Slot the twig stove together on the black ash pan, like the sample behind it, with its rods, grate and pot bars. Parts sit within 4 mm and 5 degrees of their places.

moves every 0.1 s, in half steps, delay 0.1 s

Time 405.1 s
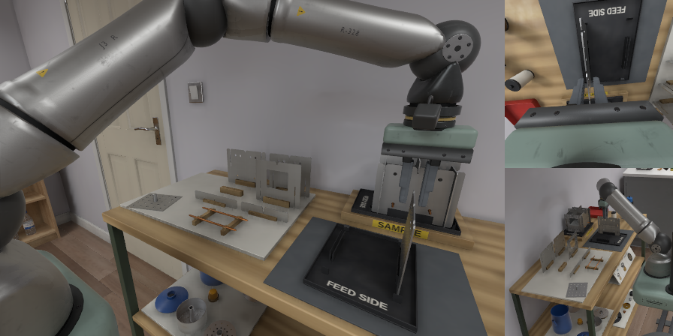C517 R567547338502600503417500556017e479470349

hold
R498476501
R498452501500498500500
R498450504500492500500
R495462507498484501503
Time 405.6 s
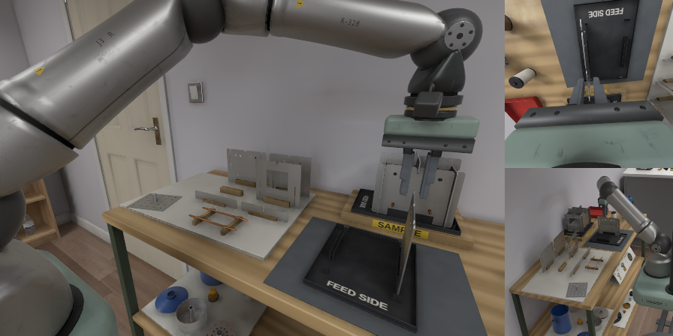C517 R567542338502600503417500556017e477468348

R481474527498474501500
R465484548500468500500
R449492568500466500500
R441494582500468500500e443482526
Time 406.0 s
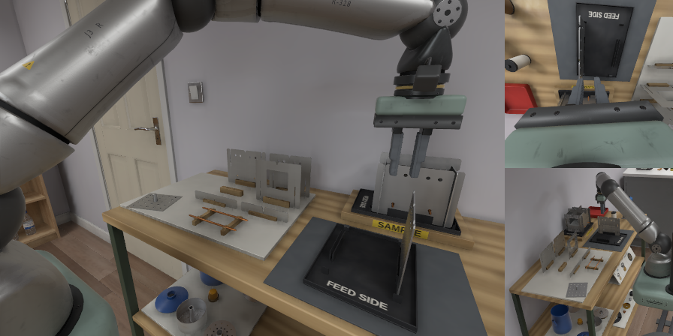C517 R563536344502600502408500540020e473464348

R437498587498472501500
R438502586498474501503
R438502586500470500500
R437502587500466500500
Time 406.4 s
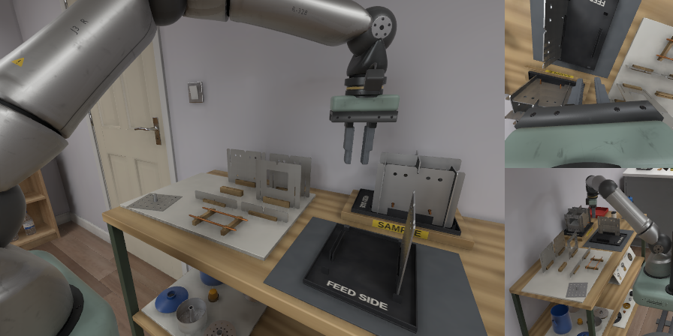C517 R550536363501600502402501518023e461461353

R437502587500464500500
R438504586500464500500
R438502586500464500500
R438502586498464501503
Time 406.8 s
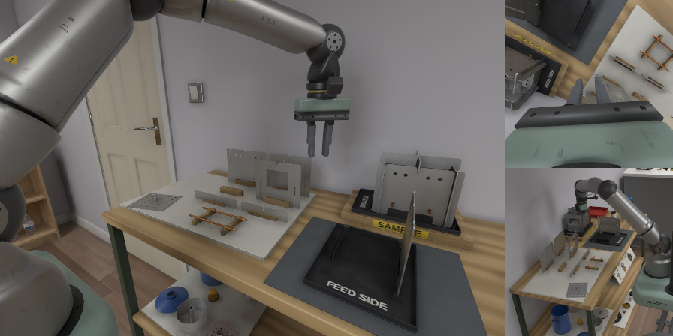C517 R536536382501600502400501491023e451458356

R438502586498464501500
R438504586500464500500e469508522
R438504586500464500500
R437504587500464500500
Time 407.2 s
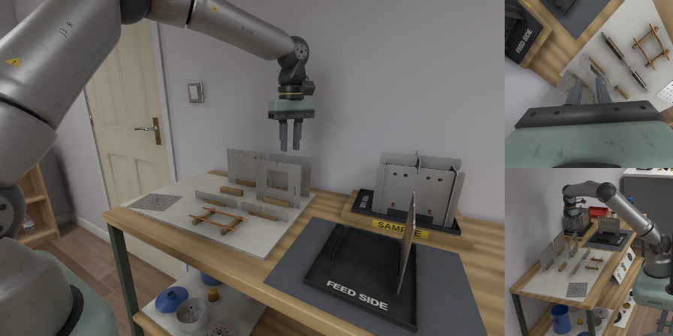C517 R522536401500600501407501464026e443459360

R438502586500466500500
R438502586500468500503
R438504586500472500500
R438506586500472500500
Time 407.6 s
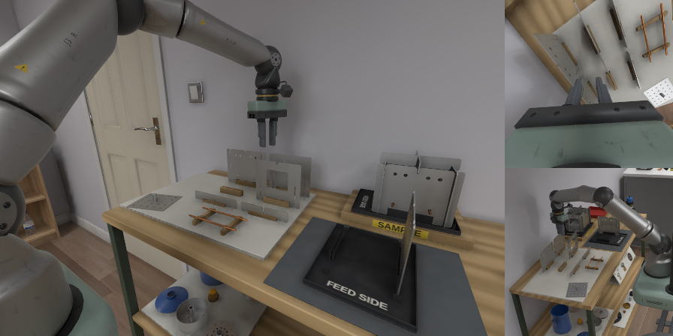C517 R508537420500600501419501441029e439462365

R441510582500470500500
R446514575498468501500
R460516555500466500500
R476518534500466500500
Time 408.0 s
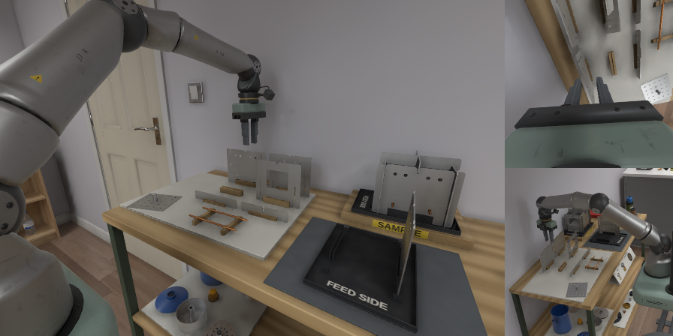C517 R497539436500600500433500426029e437468371

R490510515500478500500
hold
R500500500
hold
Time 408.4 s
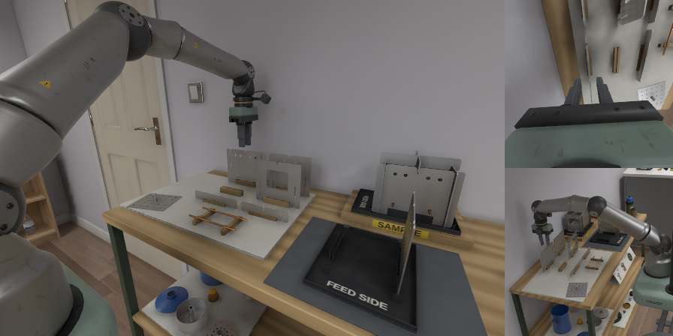C517 R492542443500600500449500414029e437471373

R500504500500500500495
R499524498
R499546498501500502494
R500550500e495516512
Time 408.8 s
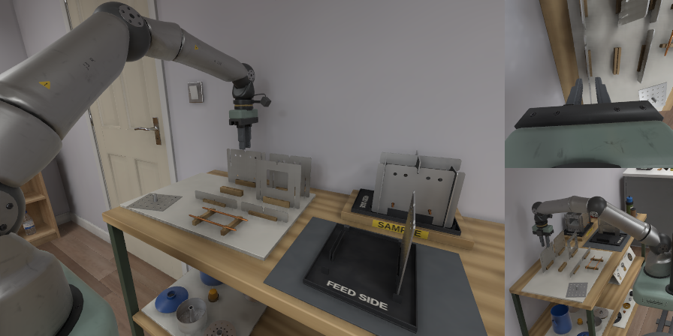C517 R492545443500600500449500414017e437471373

R502544499500502500500
R500526500
hold
hold
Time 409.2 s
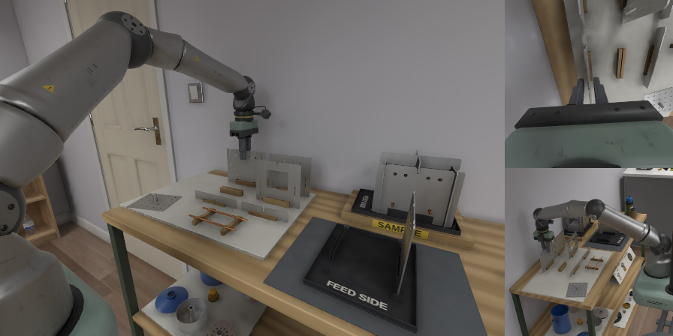C517 R492553443500600500448500415018e436474375

R500500500500500500482
hold
hold
hold
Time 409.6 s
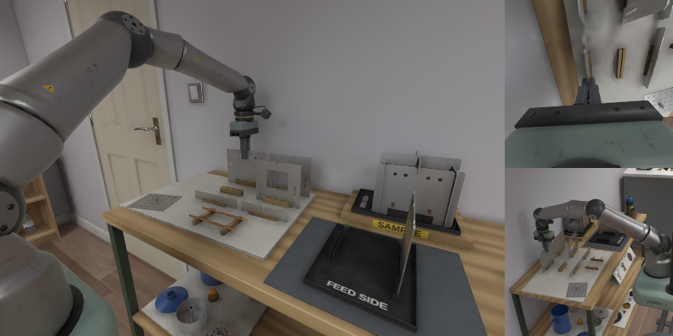C517 R492553443500600500448500415002e436474375

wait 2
R500474500
R500446500500498500500
R500422500500490500500
R500408500500480500500
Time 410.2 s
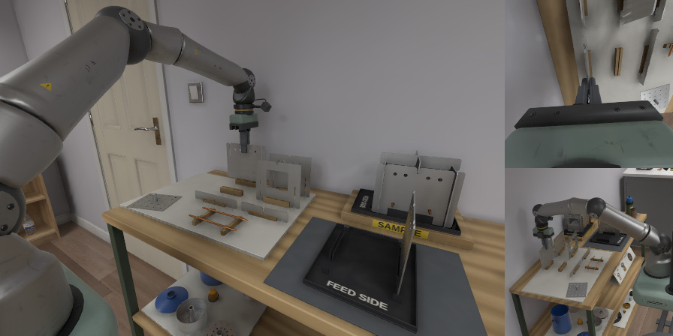C517 R492547443500600500449500414002e436472374

R500398500500474500500
R501394497502472499500
R510402485500470500500
R519414464501466502500
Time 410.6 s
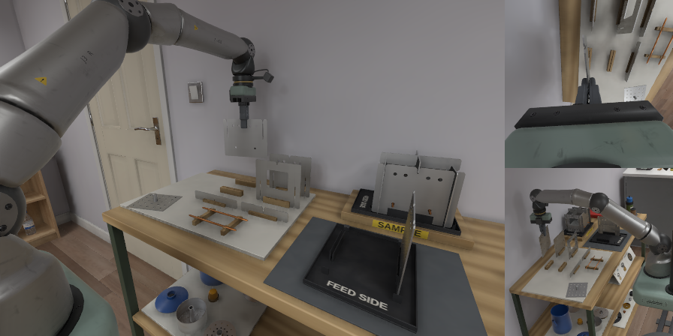C517 R493523442500600500468500405002e439468370

R534446439500466500500
R543478418500468500500
R548498410500472500500
R550504407500472500500
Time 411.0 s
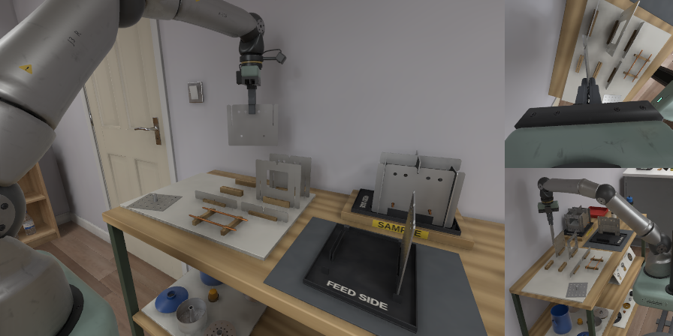C517 R501514428500600500492500400002e441459361

R550506407500472500500e504466454
R550506407500474500500
R549504408500472500500
R549504405497472499500
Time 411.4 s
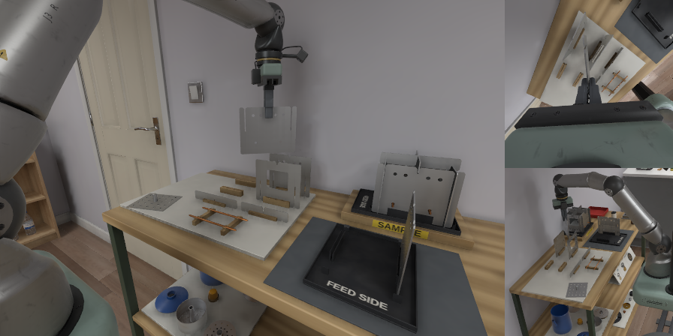C517 R511516407499600501514501401002e442451350

R550506407498472501500
R550506409500472500500
R549506408500474500500
R548506406500474500500
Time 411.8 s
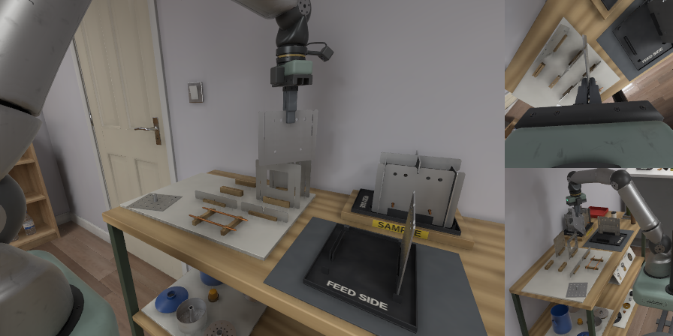C517 R523517386499600500535500406002e446446340

R551506408500472500500
R550506407499472498500
R549508408499472498500
R546514411500470500500
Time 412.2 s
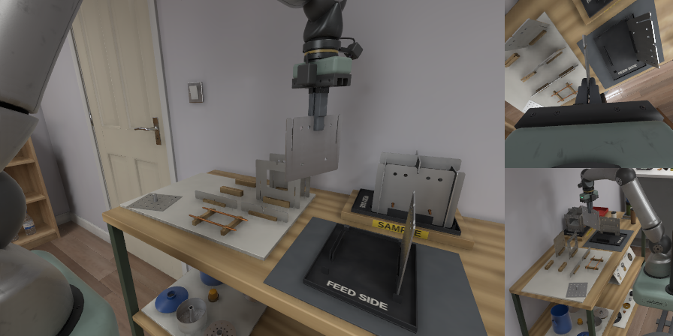C517 R534519365500600500554500416002e451444333

R541538423500468500500
R532564443500466500500
R518586467498468501500e529516514
R507594489500472500500
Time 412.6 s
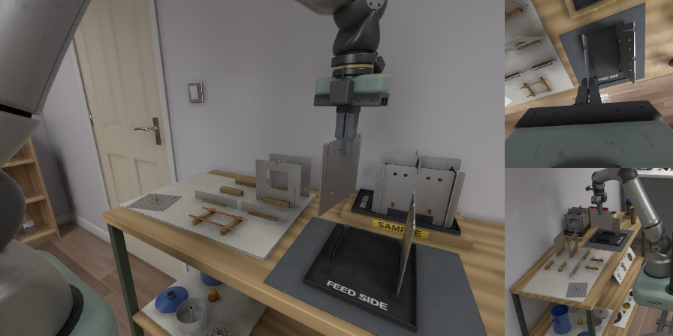C517 R542530350500600500573500432002e457445329

R500580500499478498500
R499556498499484498500
R498528501500492500500
R498508501
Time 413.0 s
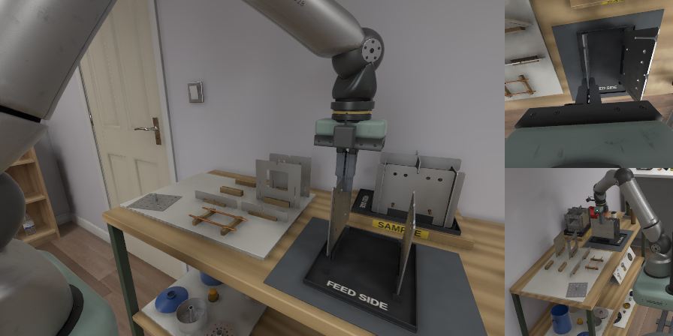C517 R542546350500600500583500443002e462448333

hold
hold
R500504500
R502510499
R502516499
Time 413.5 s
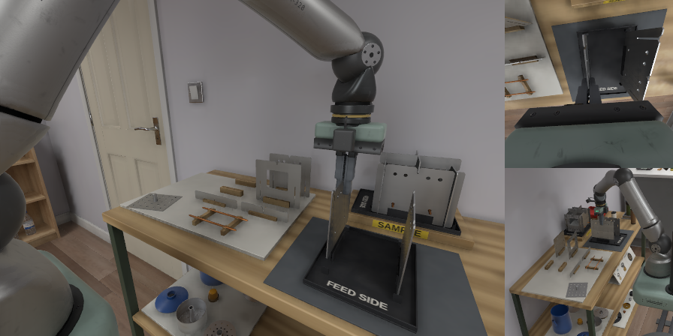C517 R542547350500600500582500443002e462449333

R500518500
R498520501
R500522500
hold
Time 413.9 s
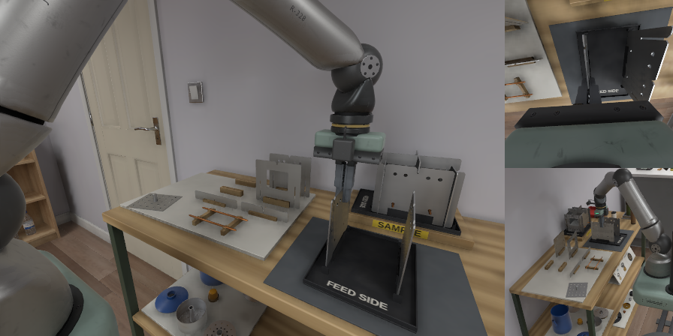C517 R542552350500600500582500443002e464450334

R499502498
hold
R500498500
R500500500500500500515
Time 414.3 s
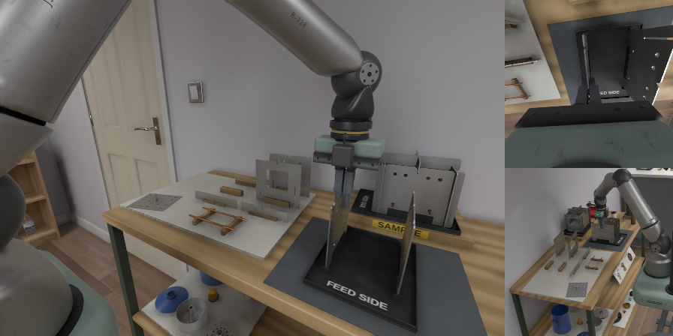C517 R542554350500600500582500443002e465451334

hold
hold
hold
hold
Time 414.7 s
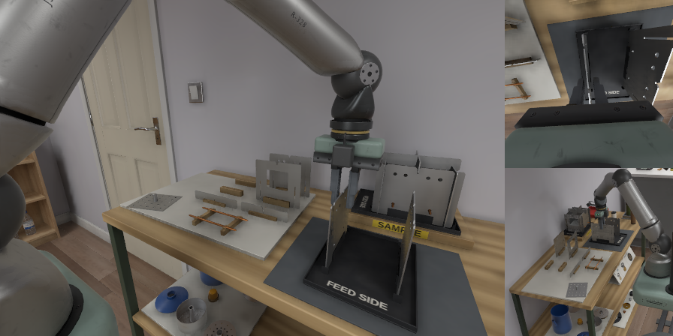C517 R542554349500600500582500443017e465451334

hold
R501476502
R501452502500498500503
R498454501500492500500
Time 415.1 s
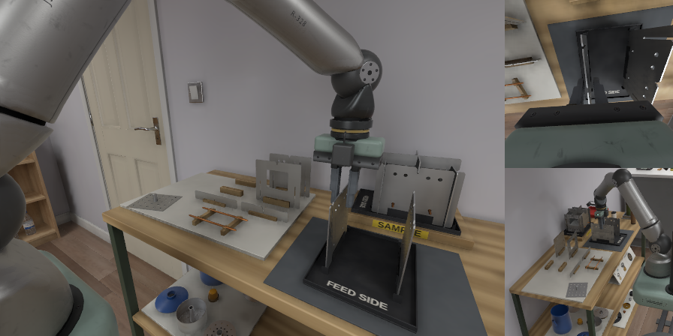C517 R542552350500600500582500443017e464450334

R498468501498486501500
R497480506498476501500
R495486512500468500500
R490490519500464500500
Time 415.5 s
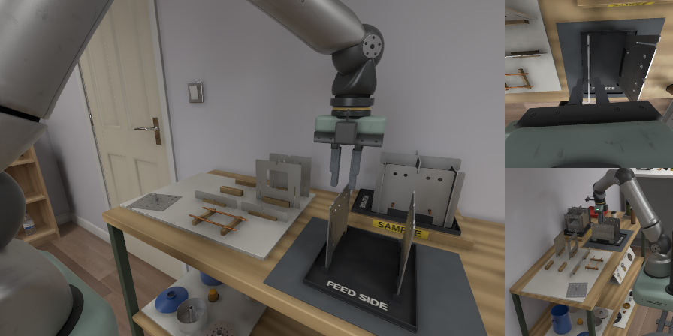C517 R542544350500600499588500453020e462448331

R487490526500462500503
R483490535500462500500
R480492541500464500500
R475494549500464500500
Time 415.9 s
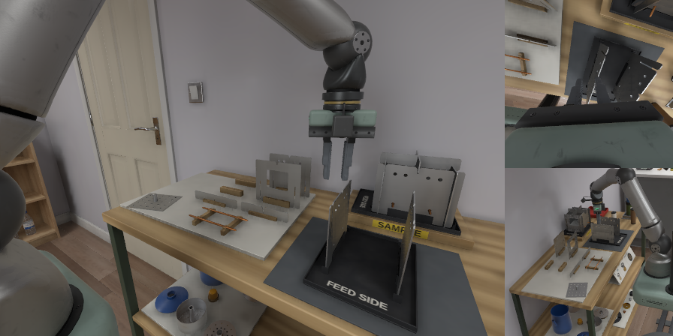C517 R539541356500600499598500480023e460447330

R472494555500464500500
R469492563500464500500
R466494570501462502503
R464496574501462502500
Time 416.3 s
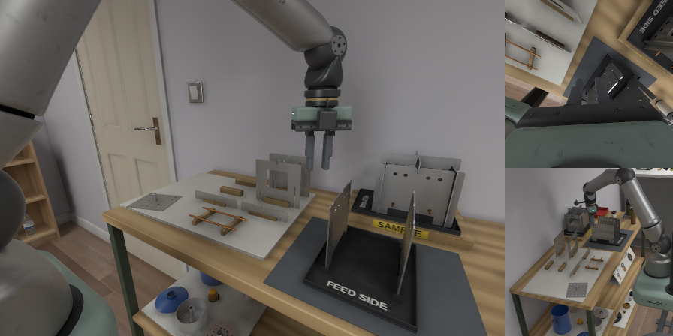C517 R533540368500600499600500508023e458446332

R463496576500464500500e486506524
R462498575500464500500e487506526
R465500568500464500500e493506520
R473500557502464499500e496508516
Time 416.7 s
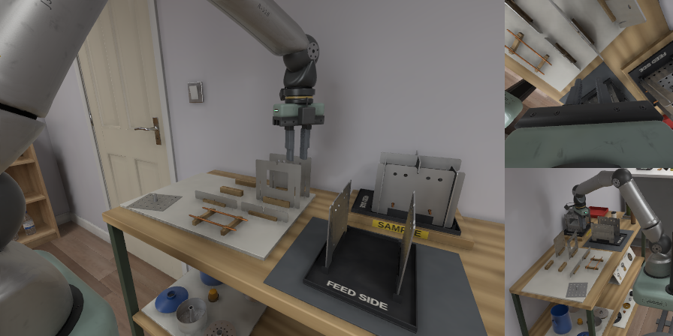C517 R525539385500600499593500536026e456448337

R474500552502464499503
R477502545500464500500
R482504538500464500500
R485508530501462502500
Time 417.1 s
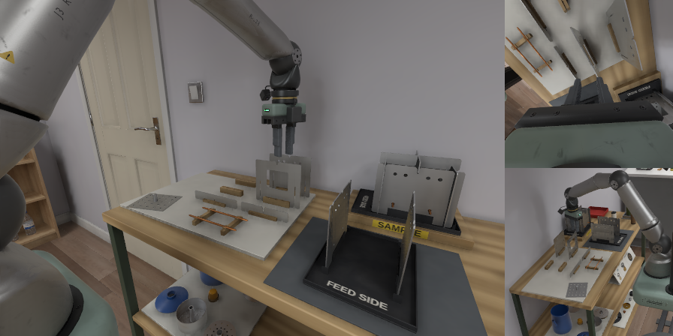C517 R519539397500600500580500560029e455449341

R488508523501462502500
R493508516500464500500
R496508509500466500500
R498506504500480500500
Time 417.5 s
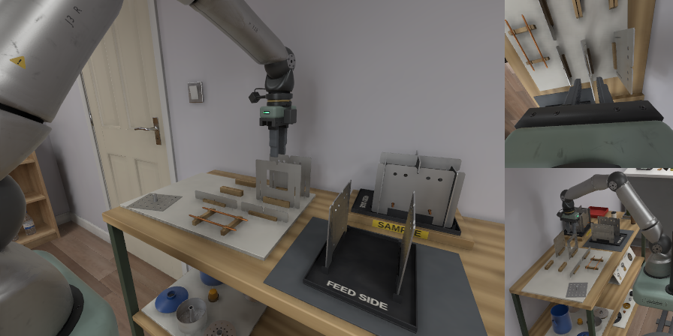C517 R516541402500600500559500581029e456451342

R500502500500494500500
R500500500
hold
R500504500500500500494
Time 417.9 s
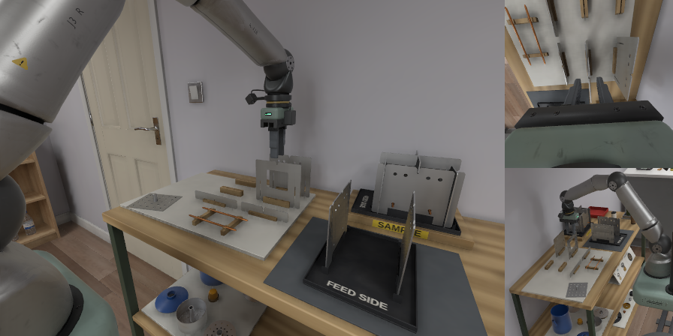C517 R516541403500600500551500586029e457451342

R500524500
R499546498502500499493
R501552497
R501542497
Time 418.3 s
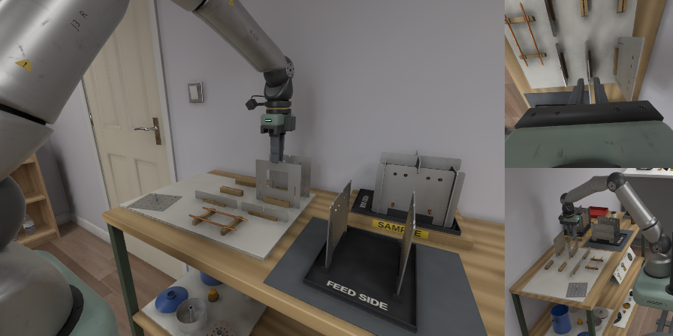C517 R516547403500600500551500586018e458452343

R500526500
hold
R500500500500502500500
R500498500500502500482
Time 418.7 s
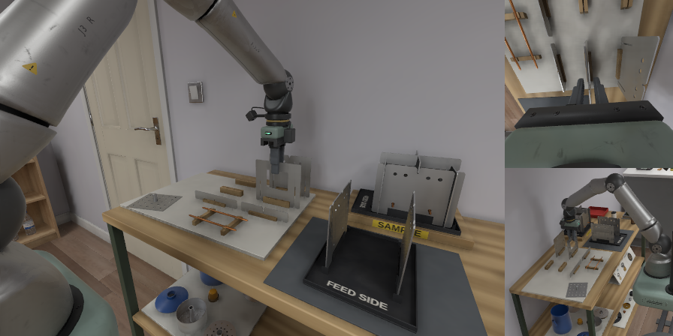C517 R516553402500600500551500586018e459453344

hold
hold
hold
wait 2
R500476500
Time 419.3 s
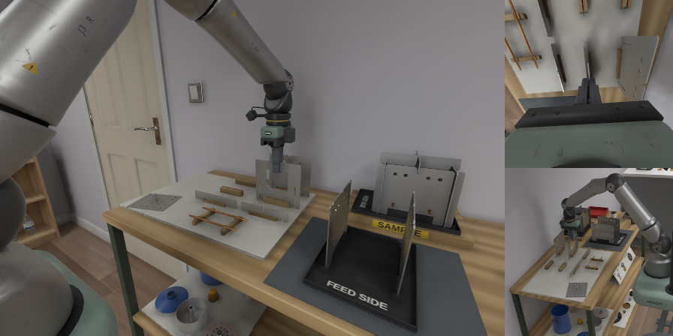C517 R516553402500600500552500585002e459453344

R500448500
R502426496
R506414490
R510408473500502500500
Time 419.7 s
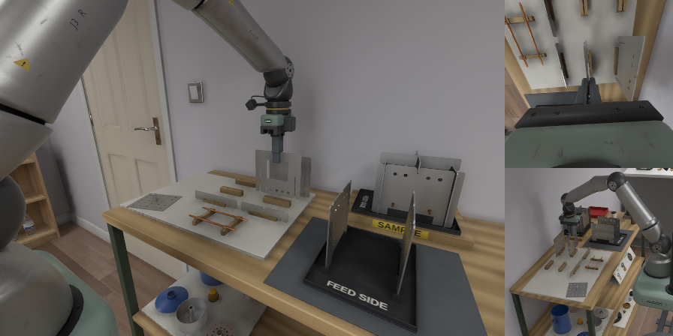C517 R516545402500600500552500585002e457451342

R516412456
R524426438500502500500
R530442423
R533460412500502500500
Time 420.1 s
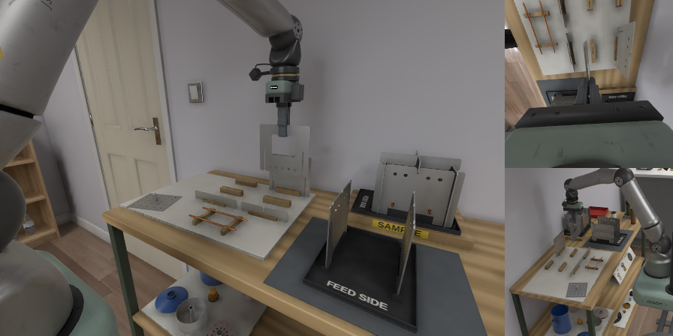C517 R520525393500600500553499585002e454446333

R535474408
R537484407498502501500
R538490405
R538494405
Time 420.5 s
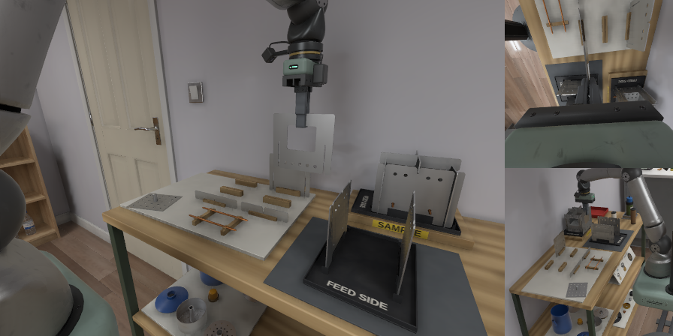C517 R526518375500600500554500584002e453442324

R537492403500502500500
R537492403
R538496405
R538498405
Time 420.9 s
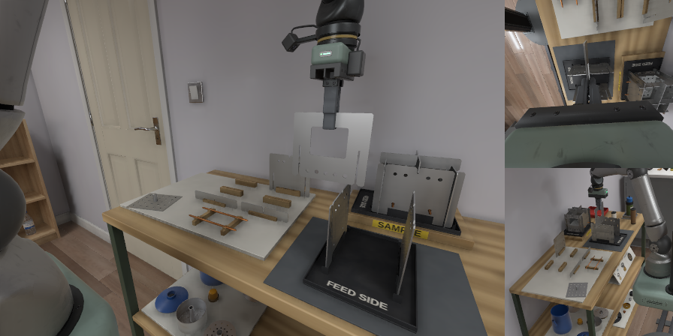C517 R535517351500600500555500583002e454440317

R535502408500502500500e511500487
R527508427
R520514450499502498500
R510510473
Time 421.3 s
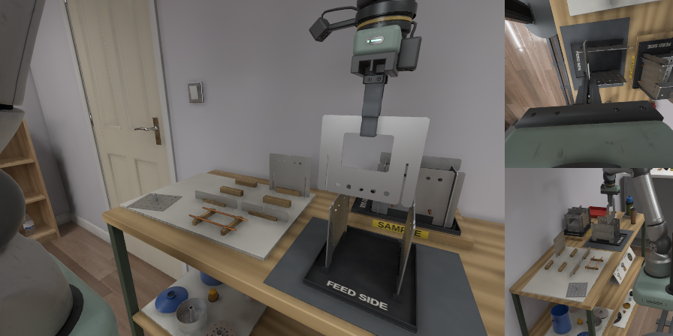C517 R543518332500600501556500583002e456440314

hold
R500500500
hold
hold
R500504500
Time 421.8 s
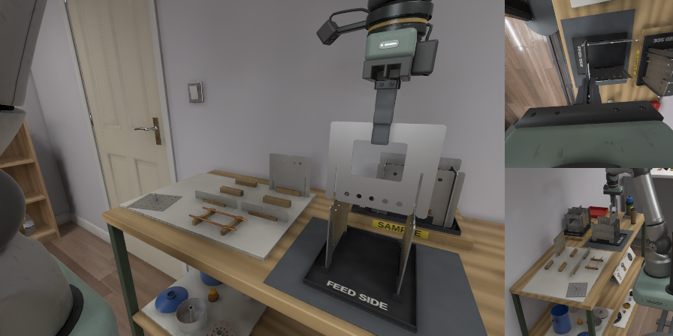C517 R544519328500600500556500583002e457440313

R500508500501500502500
R500514500
R500518500
R500532500
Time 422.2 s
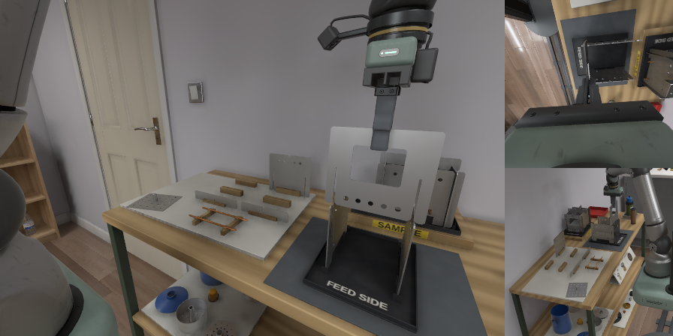C517 R544522328500600500556500583002e458441313

R500546500
R500560500
R500566500
R500568500
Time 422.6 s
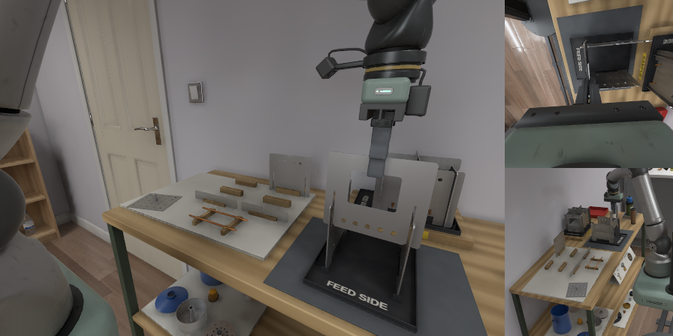C517 R544533328500600500556500583002e460442314

R500568500
R498568501
R500562500
R499544498
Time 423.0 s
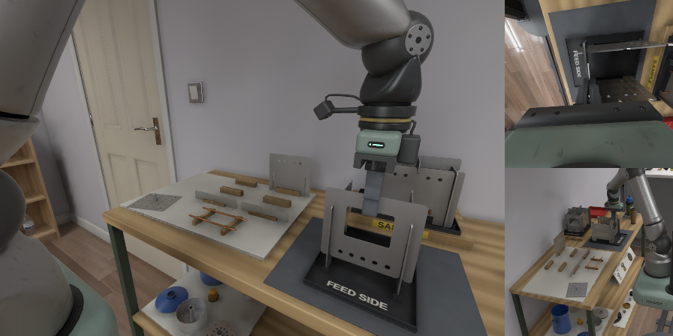C517 R544549328500600500556500583002e466445317

R499526498
R500510500
hold
hold
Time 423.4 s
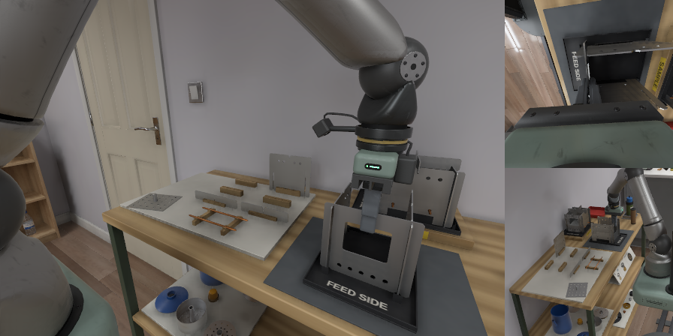C517 R544554328500600500556500583002e469447318

hold
R500500500500500500515
hold
hold
hold
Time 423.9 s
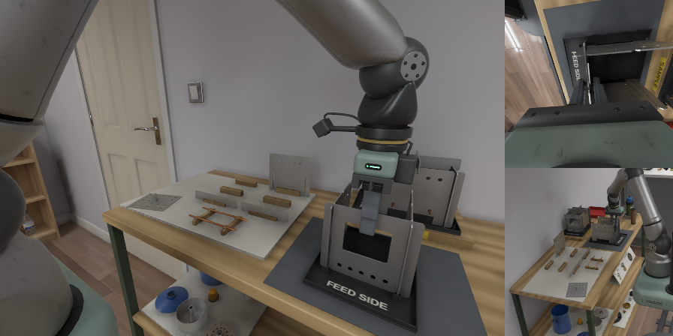C517 R544554328500600500556500583017e469447318

hold
hold
R500476500
R499450503500500500503
R497436518
